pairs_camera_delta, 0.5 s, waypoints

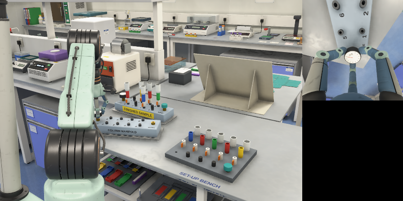R -249 59 1369, 3 93 37, -72 27 -63, 35, tips 0 -25 146, 22 12 146, -23 13 146. Base. Camera 635, -4 -93 -37

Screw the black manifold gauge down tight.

position x=+0 y=+2 z=+1 rotation rx=+1.8 ry=+43.1 rz=+17.0 grip=-15 thumb thumb_x=+0 thumb_y=+19 thumb_z=-9 index index_x=-24 index_y=-13 index_z=-13 middle middle_x=+24 middle_y=-15 middle_z=-13 | base forward=+0 left=+0 turn_left=+0.0
